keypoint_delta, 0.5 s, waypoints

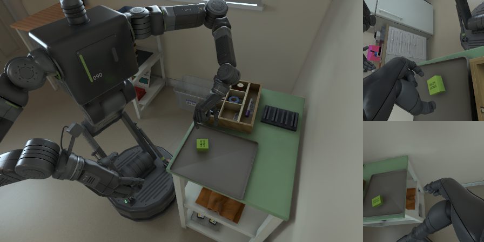R -185 535 304, 34 71 62, 70 26 -67, 96, tips 15 -12 123, 21 106 124, 4 106 125, -13 107 122, -28 104 102. L 69 671 581, 9 89 -45, 98 0 20, 42, tips 15 -8 124, 15 -86 125, 7 -44 74, -10 -40 66, -21 -39 59. Base. Camera 1565, -4 74 67, 100 5 0

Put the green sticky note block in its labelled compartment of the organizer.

R500501499 L496536456468494474474494504t500500500i500501500m500500500r500500500l499500500 B500500500
